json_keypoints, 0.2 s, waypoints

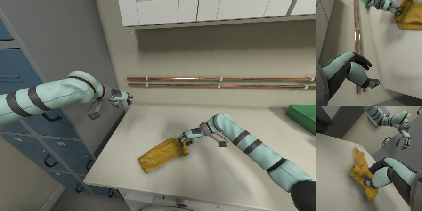R 514 6 29, -11 37 -92, -26 89 38, 4, tips 14 33 103, 17 51 105, 4 50 104. L 524 297 225, 47 34 -81, -67 74 -8, 39, tips 12 -13 105, 18 -65 105, 3 -65 106. Base. Head 15 24. Camera 168 24 480, 81 23 -54, 25 -97 -4
{"right": {"points": [526.8, -38.5, 140.3, 516.8, -5.1, 24.8, 510.5, 16.6, 34.2], "thumb": [13.5, 33.3, 103.1], "index": [17.5, 50.6, 104.7], "middle": [3.5, 49.8, 103.8]}, "left": {"points": [467.2, 255.7, 322.6, 503.8, 318.7, 222.7, 543.4, 275.1, 227.2], "thumb": [12.4, -13.4, 104.6], "index": [17.6, -65.0, 105.2], "middle": [3.2, -65.0, 105.5]}, "base": [0.0, 0.0, 0.000], "head": [0.260, 0.419]}

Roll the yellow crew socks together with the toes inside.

{"right": {"points": [524.7, -35.4, 143.9, 515.9, -4.9, 27.8, 510.5, 13.1, 34.7], "thumb": [16.5, 57.3, 91.1], "index": [16.5, 33.6, 97.7], "middle": [3.5, 42.8, 100.8]}, "left": {"points": [467.2, 255.6, 322.6, 503.8, 318.6, 222.7, 543.4, 275.0, 227.2], "thumb": [12.5, -13.2, 104.6], "index": [17.6, -64.4, 105.2], "middle": [3.3, -65.1, 105.5]}, "base": [-0.1, 0.0, 0.000], "head": [0.260, 0.421]}
